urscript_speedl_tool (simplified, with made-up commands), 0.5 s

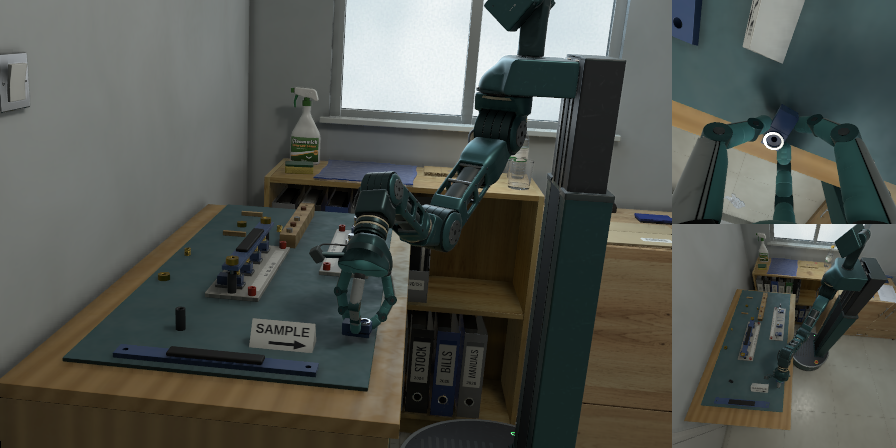R 66 520 1203, -6 99 -10, 26 11 96, 31, tips 0 -25 152, 19 11 152, -21 12 151. Base. Camera 1409, 1 27 96, 100 -5 0

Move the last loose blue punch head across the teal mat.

speedl(in_tool([0.000, 0.001, 0.015, -0.02, 0.01, 0.00]), a=5)
rq_move(227)
set_thumb([0.000, 0.000, 0.000])
set_index([0.000, 0.000, 0.000])
set_middle([0.000, 0.000, 0.000])
set_base([0.000, 0.000, 0.000])
